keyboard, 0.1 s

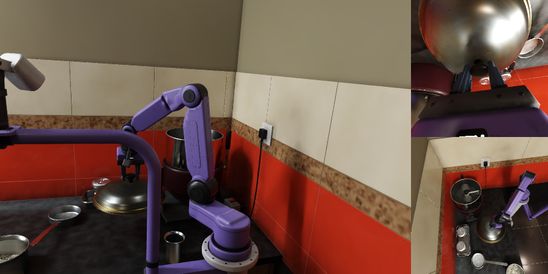R -260 425 1020, -9 94 32, -96 0 -28, 39. Camera 675, 2 24 97, 100 -7 0

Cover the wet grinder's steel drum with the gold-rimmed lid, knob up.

> r23 x10
